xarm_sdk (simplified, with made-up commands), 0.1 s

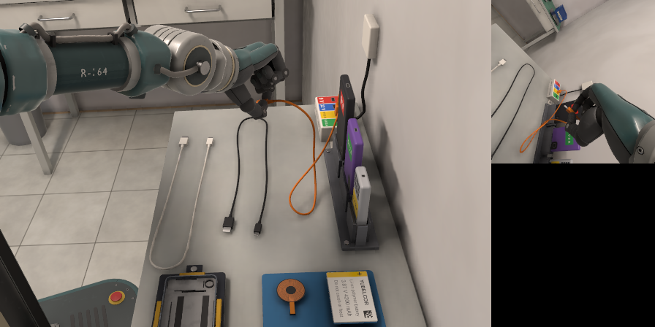R 478 -287 183, 51 -6 -86, 52 81 25, 0, tips 20 38 105, 19 55 107, 6 45 62, -10 43 56, -22 42 51. Base. Camera 254 -896 597, 22 75 -63, 94 -33 -6
arm.set_servo_cartesian([477.8, -287.0, 182.6, 163.4, 26.7, 139.7])
arm.set_gripper_position(0)
arm.move_thumb(19.9, 38.1, 105.3)
arm.move_index(18.8, 54.5, 107.4)
arm.move_middle(6.3, 45.3, 62.5)
arm.move_ring(-10.0, 43.2, 55.6)
arm.move_little(-22.0, 41.8, 50.6)
base.move(0.0, 0.0, 0.0)

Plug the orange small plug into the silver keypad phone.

arm.set_servo_cartesian([480.3, -307.3, 184.8, 160.9, 33.6, 142.4])
arm.set_gripper_position(4)
arm.move_thumb(21.0, 56.0, 94.5)
arm.move_index(23.3, 36.8, 94.5)
arm.move_middle(6.3, 44.6, 63.4)
arm.move_ring(-10.2, 43.5, 55.5)
arm.move_little(-21.6, 41.8, 50.5)
base.move(-0.1, -0.1, 0.0)
